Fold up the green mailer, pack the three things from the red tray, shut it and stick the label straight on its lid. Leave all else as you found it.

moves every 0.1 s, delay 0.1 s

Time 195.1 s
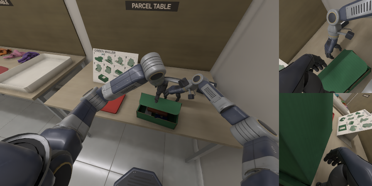C547 R559642367501600505407499537060t515509624i521584626m504584625r488585621l473587609e600589283 L527597336497600493450492414070t515496624i521411625m504411625r488410621l472409608e450587320 E511546

R498499494 L499517497517500494500e481519491
R497499491 L499523497518500493500e478524488
R496499490 L500523499506500497500e488517491
R498500493 L502521504497500501500
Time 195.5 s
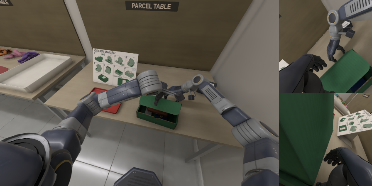C547 R558642365501600505407499537060t515509624i521584626m504584625r488585621l473587609e602590280 L528605336504599511450512414070t515496624i521411625m504411625r488410621l472409608e444595316 E511546

R500500497 L503519507496500502500
L503517507497500501500
L502516505500500500500
L500516504
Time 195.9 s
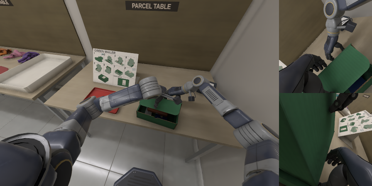C547 R558642364501600505407499537060t515509624i521584626m504584625r488585621l473587609e603590280 L529613339502600506450506414071t515497624i521411625m504411625r488410621l472409608e443598314 E511546

L500515504
L501514504499500500500t500497500
L501512504
L501512503
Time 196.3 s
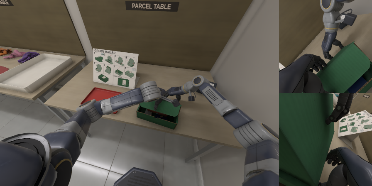C547 R558642364501600505407499537060t515509624i521584626m504584625r488585621l473587609e603590280 L530619341502600506450507414073t515499624i521409625m504411625r488410621l472409608e443601313 E511546

L500512502t500495501
L500509502t500494501i500502501
Lt500493501i500503501
Li500505501m500501500r500505500l501505501
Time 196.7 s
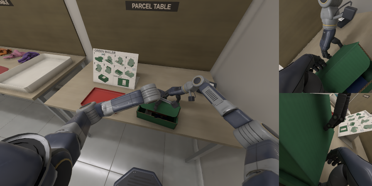C547 R558642364501600505407499537060t515509624i521584626m504584625r488585621l473587609e603590280 L530623343502600507450507414074t515498624i521409625m504410625r488410621l472409608e442603312 E511546

Lt500492500i500506500m500502500
hold
Lm500502500
L498506496500500500500m500502500
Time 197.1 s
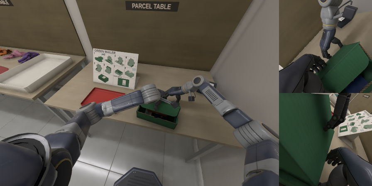C547 R558642364501600505407499537060t515509624i521584626m504584625r488585621l473587609e603590280 L530623343503600507450507414070t516496624i521410625m504411625r488415621l473413609e442603311 E511546

L496512492504500499500i500504500m500501500e491508493
L495515490504500499500t499495500
L495515489
L494513487496500501500
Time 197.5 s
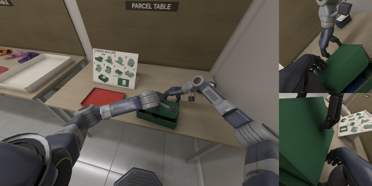C547 R558642364501600505407499537060t515509624i521584626m504584625r488585621l473587609e603590280 L529627340504599512450513414070t516495624i521410625m504410625r488415621l473413609e439607308 E511546

L494510485491500503500t499497500
L494508484490500504500t500498500i500503500m500504500
L494508483492500504500t500499500r500495500l499497500
R499499498 L494509483493500503500t500503500i500499500l499495499
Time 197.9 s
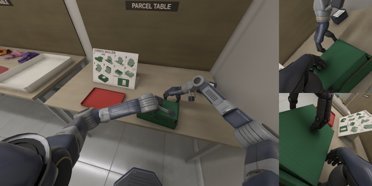C547 R558642364501600505407499537060t515509624i521584626m504584625r488585621l473587609e603590280 L527631334501600503450503413067t515493624i521412625m504408625r488415621l473413609e439608306 E511546

L495510485494500502500
L497507492496500502500
Lm501503500
hold
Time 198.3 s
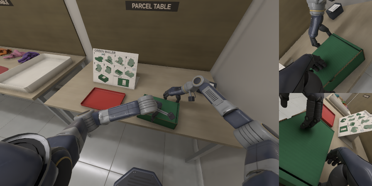C547 R558642363501600505407499537060t515509624i521584626m504584625r488585621l473587609e603590280 L525634330498600496450496413070t515495624i521411625m504409625r488410621l473412609e439609306 E511546

L500500499500500500500m501503501
Lm500503501
hold
L499500498
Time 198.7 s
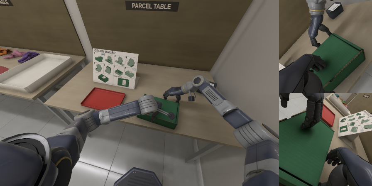C547 R558642363501600505407499537060t515509624i521584626m504584625r488585621l473587609e603590280 L525634330498600497450496413069t515495624i521411625m504411626r488410621l473412609e439609306 E511546

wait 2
L499502497498500500500
L498504496
L498506496498500500500
L499508497m500502500
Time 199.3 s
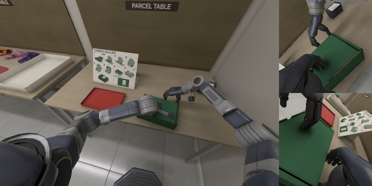C547 R558642363501600505407499537060t515509624i521584626m504584625r488585621l473587609e603590280 L525634329499600496450496414070t515495624i521411625m504410625r488410621l473412609e438610305 E511546

L499508497
hold
hold
R505487508t500506500i500495500m500494500r500494500l500494500 L497493499m501503502
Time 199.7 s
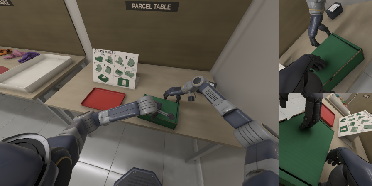C547 R558642364501600505407499537060t515509624i521584626m504584625r488585621l473587609e603590280 L525635330499600496450497413070t515495624i521411625m504410624r488410621l473412609e438610305 E511546

R510472514t500512500i500489500m500488500r500488500l500488500 L494478502i500500501
R509457510t500512500i500488500m500488500r500488500l500488500 L487464512m500500501
R506448502501501500500t500502500i500497500m500500501r500494500l500495500e506474505 L477460518500501500500m500498499e488479513
R509452497504505501500t501510498i500494499m500497499r500495500l500496500e515480494 L463468513501504499500
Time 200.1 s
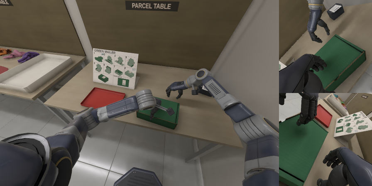C547 R561628368501600505407499538037t515520625i521573626m504573625r488573621l473575609e603581283 L521624332498600494450494414069t515495624i521410626m504412626r488410621l473412609e436604309 E511546

R515465496508510502500t500502500i500496500m500496500r500497500 L451479503503508498500
R526485497514518505500t500503500 L444487495504510497500
R536503498519524507500t501513497i500492498m500496499 L441491491504511496500
R540510499521527508500t500501500i500500499m500499500 L440493489504511496500e454516446
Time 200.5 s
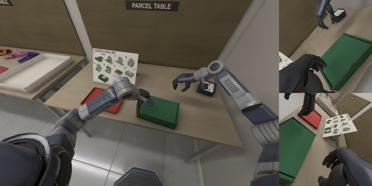C547 R571616368499598521417487555030t515524624i521569625m504570625r488570621l473572609e614586268 L499616334502600499439500420070t515495624i521410626m504411625r488410621l473412609e416609295 E511546

R540511499522528509500i500502500 L440494489504511497500e462514443
R539511499522528508500 L439494490504511497500e473514442
R538511500522528508500 L439494490505511496500e483511444
R537510500522528508500 L438494490505512496500
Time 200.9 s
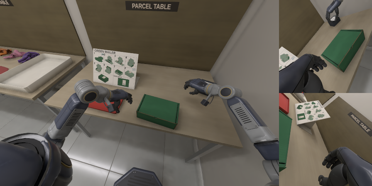C547 R589621369503585552450456575029t515525624i521569625m504569625r488570621l473572609e613605247 L473613330508599505427510432070t515495624i521411626m504411625r488410621l473412609e403615269 E511546

R536510501522528507500 L441494491504511497500
R537509502522528507500 L458496493502508498500
R536510502521527507500 L476498497501504499500
R531512501517523506500 L490500499500502500500
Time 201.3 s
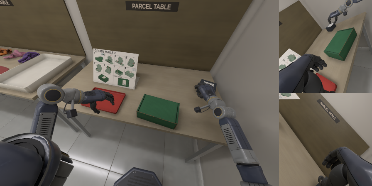C547 R606624371520565573489427568029t515525624i521569625m504569625r488570621l473572609e591626241 L452610327515598510419518444070t515495624i521411626m504411625r488410621l473412609e402617257 E511546

R524511500514518505500
R522509500513516504500
R522511501512517504500
R523515504513518505500e477501521
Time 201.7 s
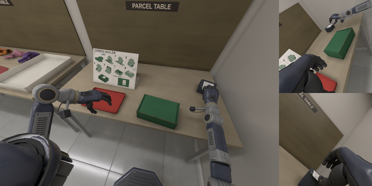C547 R618627372537550578512414550029t515525624i521569625m504569625r488570621l473572609e572633246 L451610326515598510418518445070t515495624i521411626m504411625r488410621l473412609e402617257 E511546

R519520507510514504500e495496520
R513522509
R506517508501502500500
R502507503
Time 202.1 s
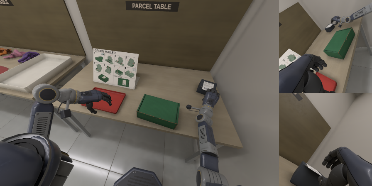C547 R625636375547544576523410537029t515525624i521569625m504569625r488570621l473572609e572631253 L451610326514598510418517445070t515495624i521411626m504411625r488410621l473412609e402617257 E511546

hold
hold
hold
hold
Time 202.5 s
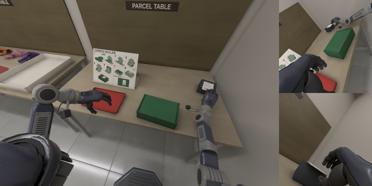C547 R625637376548544576523410537029t515525624i521569625m504569625r488570621l473572609e572631253 L451610326514598510418517445070t515495624i521411626m504411625r488410621l473412609e402617257 E511546

hold
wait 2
E492496
E469486
L501500499 E441474
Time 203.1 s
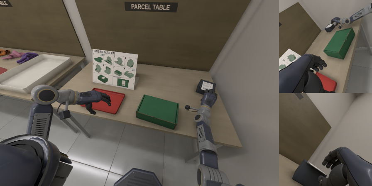C546 R619637380545544578521410538029t515525624i521569625m504569625r488570621l473572609e571631256 L447611324514598510421517442070t515495624i521411626m504411625r488410621l473412609e401617253 E509545

E421466
E422466
L500499499 E444476
hold
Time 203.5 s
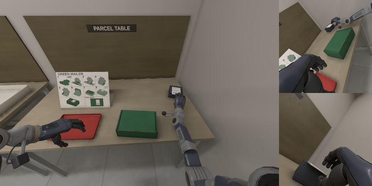C538 R566640408518544588508410543029t515525624i521569625m504569625r488570621l473572609e559634275 L420614301510598514443517420070t515495624i521411626m504411625r488410621l473412609e398620219 E490537

hold
hold
hold
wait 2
R503502514t500501500i500499500m500498500r500498500l500498500
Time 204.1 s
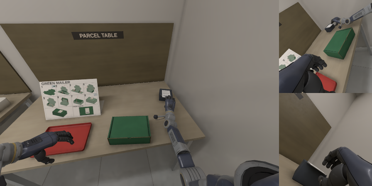C537 R559641411515544589507410543029t515525624i521569625m504569625r488570621l473572609e557634277 L417614298510598514446517418070t515495624i521411626m504411625r488410621l473412609e399621215 E488536

R504505529500501500500t500503500m500499500r500496500l500496500
R504504530t501507499i500497500m500498500
R504502523t500499500i500501500m500499500
R504500517t500503500i500499500m500498500
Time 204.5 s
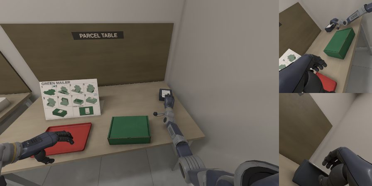C537 R560643421515544589507410543023t516529624i521567625m504567625r488566621l473568609e558627290 L417614298510599514446517418070t515495624i521411626m504411625r488410621l473412609e399621215 E488536

R504498513t499499501i500498501
R502498507t500502500i500499500
Rt500499500i500498500
Ri500499500
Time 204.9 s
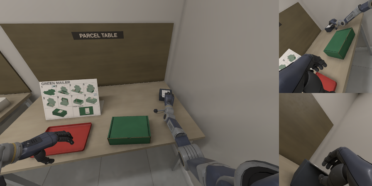C537 R561643427515544589507410543022t515529624i521566625m504566625r488566621l473568609e558623296 L417614298510598514446517418070t515495624i521411626m504411625r488410621l473412609e399621215 E488536

R501499499t500502500i500496500m500497500r500497500l500497500
Rt500504500i500499500m500499500
Rt500502500i500498500m500498500
Rt500503499i500498499
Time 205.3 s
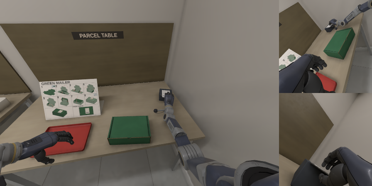C537 R561643427515544589507410543016t515532624i521563625m504563625r488563621l473565609e558623296 L417614298510598514446517418070t515495624i521411626m504411625r488410621l473412609e399621215 E488536

Rt500502500i500497500m500497500r500497500l500497500
Rt500502500i500499500m500499500
Rt500505498i500497499m500499499
Rt499500500i500499500m500499500
Rt500503500i500498500m500498500
Rt501506498i500497499m500497499
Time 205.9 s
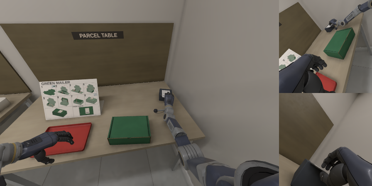C537 R561642427515544589507410543011t515535623i521560625m504561625r488560621l473563609e558623296 L417614298510598514446517418070t515495624i521411626m504411625r488410621l473412609e399621215 E488536

Rt500499501i500500501m500499500
Rt500499500i500500501
Rt499497502i500500501m500498501r500497500l500497500
Rt500501500i500498499m500499500
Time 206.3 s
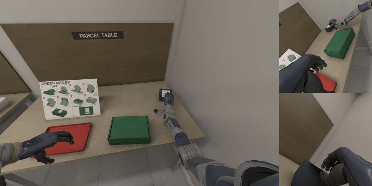C537 R561643427515544589507410543008t515536623i521559626m504560625r488560621l473562609e558623296 L417614298510598514446517418070t515495624i521411626m504411625r488410621l473412609e399621215 E488536

Rt500506498i500496498m500498499r500498500
Rt500501500i500499500m500499500
Rt500503499i500498500m500499500
Rt501506498i500496499m500498499
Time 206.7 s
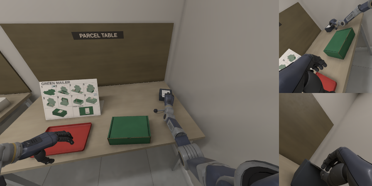C537 R561643427515544589507410543004t515539623i521557625m504558625r488558621l473560609e558623296 L417614298510598514446517418070t515495624i521411626m504411625r488410621l473412609e399621215 E488536

Rt501508497i500495498m500498499r500495500l499495500
hold
Rl500496500
hold
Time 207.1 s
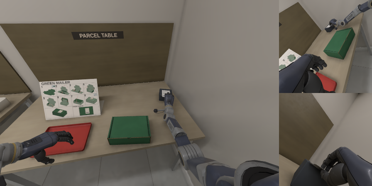C537 R561642427515544589507410543000t515541622i521555624m504557624r487554622l472555609e558623296 L417614298510598514446517418070t515495624i521411626m504411625r488410621l473412609e399621215 E488536

hold
R499492493503500500500
R498483487506500499500
R497475482507500499500t500504499m500499500r500498499
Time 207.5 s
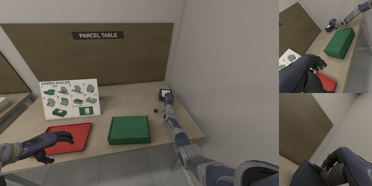C537 R561640425516541590507409540000t516542622i521555624m504556624r488554622l473554609e558626292 L417614298510599514446517418070t515495624i521411626m504411625r488410621l473412609e399621214 E488536

R498467483506500499500
R495464485505499499500
R490464484505499500500m500498499
R477469480504497500500t501504499l500499500
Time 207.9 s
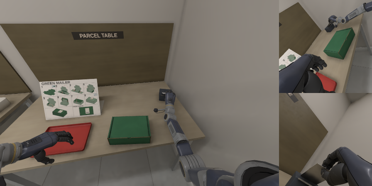C537 R559626419516533593505406532000t515543622i521554624m504556625r487552621l473554609e557631284 L417614298510598514446517418070t515495624i521411626m504411625r488410621l473412609e399621215 E488536

R463474476503495500500
R454479474502494500500
R450482473501493500500i499496499
R450484473501492500500m500498499
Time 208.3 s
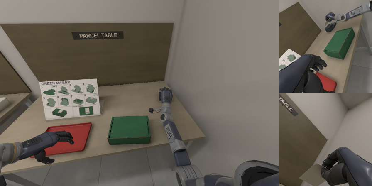C537 R541615408508530595503404530000t516543622i521555624m504556624r487552621l473554609e550636275 L417614298510598514446517418070t515495624i521411626m504411625r488410621l473412609e399621215 E488536

R450485473501492501500e491505484
R449486473501491501500
R449487473501491500500i500496499
R449490473501490500500
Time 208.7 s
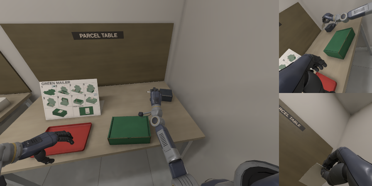C537 R518609396496529596500404529000t515543622i520554625m504556624r487552621l473553609e546638268 L417614298510598514446517418070t515495624i521411626m504411625r488410621l473412609e399621215 E488536

R448492474501489500500
R451495476501489501500t500505498l500499500
R454497478501489501500
R461500481501490500500
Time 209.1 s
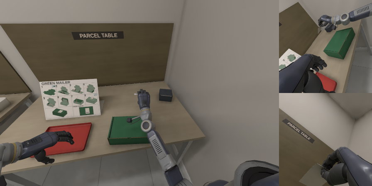C537 R495606385480527594496404527000t515543622i521554625m504556624r487552621l473553609e544638265 L417614298510598514446517418070t515495624i521411626m504411625r488410621l473412609e399621215 E488536

R470501485501492500500
R484501492501495501500
hold
hold
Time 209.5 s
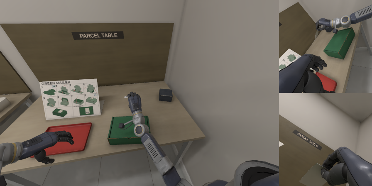C537 R483607380471526592493403525000t515543622i521554625m504556624r487552621l473553609e545638265 L417614298510598514446517418070t515495624i521411626m504411625r488410621l473412609e399621215 E488536

hold
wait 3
R502499499
hold
hold
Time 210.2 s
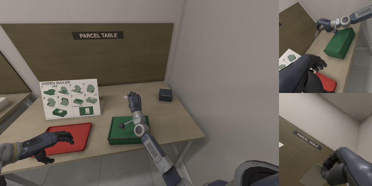C537 R484606380471526592493403525000t515543622i521554625m504556624r487552621l473553609e545638265 L417614298510598514446517418070t515495624i521411626m504411625r488410621l473412609e399621215 E488536

hold
B499501497
B497504490
B493508479
B490512468
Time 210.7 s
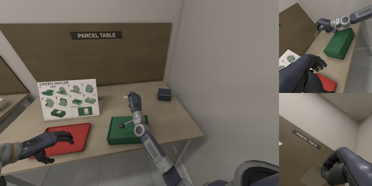C537 R484607380471526592494403525000t515543622i521554625m504556624r487552621l473553609e544638265 L417614298510599514446517418070t515495624i521411626m504411625r488410621l473412609e398621214 E488536

B486515458
B484519449
B482522441
B480525435
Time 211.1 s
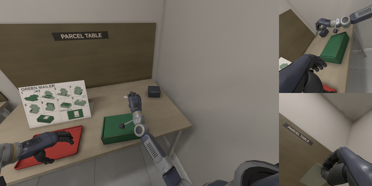C537 R484606380471526592494403525000t515543622i521554625m504556624r487552621l473553609e544638265 L417614298510598514446517418070t515495624i521411626m504411625r488410621l473412609e398621215 E488536

B478526430
Ri500496498 B477528426
B477529424
Rm500498500 B477529423
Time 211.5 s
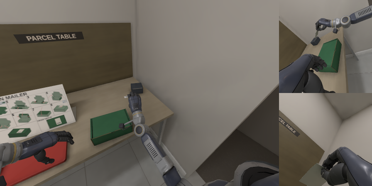C537 R484606380471526592494403525000t515543622i521554624m504556624r487552621l473553609e544638265 L417614298510598514446517418070t515495624i521411626m504411625r488410621l473412609e398621215 E488536

Ri500496499 B477528424
B478527427
B479526432
Rm500498499 B481524438
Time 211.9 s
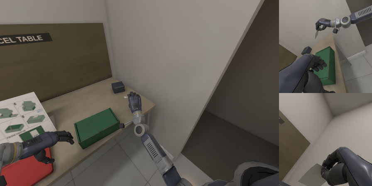C537 R484606381471526592493403525000t515543622i521554625m504555625r487552621l473553609e544638266 L417614298510598514446517418070t515495624i521411626m504411625r488410621l473412609e399621215 E488536

B483521445
B485517453
B488513463
B492510473
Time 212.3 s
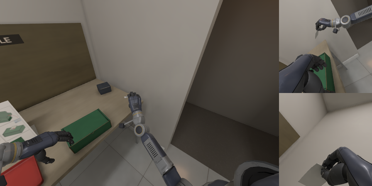C537 R484606381471526592493403525000t515543622i521554625m504555625r487552621l473553609e545638266 L417615298510598514446517418070t515495624i521411626m504411625r488410621l473412609e399621216 E488536

B495506484
B498502494
hold
Rm501498499
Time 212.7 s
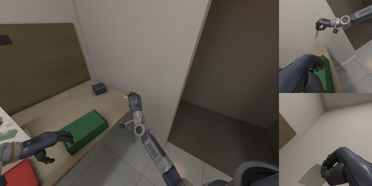C537 R484606381471526592493403525000t515543622i521554625m504555625r487552621l473553609e545638266 L417615298510598514446517418070t515495624i521411626m504411625r488410621l473412609e399621215 E488536

hold
hold
R497499497500499500500 L498500502t500499500i500498499m500501500r500501500l500498499
R479502488500494500500 L484503519498501502500t500491500i500507499m500509500r500510500l500507500
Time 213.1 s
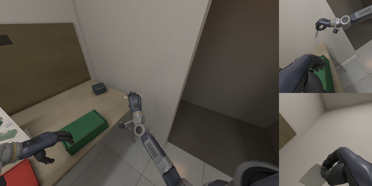C537 R483606380470526592493403525000t515542622i521554625m505555625r487552621l473553609e544638265 L417615299510598514446517418070t515495624i521410626m504411625r488410621l473412610e399621215 E488536

R459505478501488500500 L469507537497502503500t500488500i500511500m500512500r500513500l499509500
R449508475501485500500 L463509545497503503500t500489500i500513500m500512500r500512500l499508499
R448509476501485500500 L462509545496503504500t500490500i500512500m500511500r500510500l499508499e476473533
R449509475501486501500 L462508545497502504500t500497500i500502500m500501500r500504500l500503500e479471535
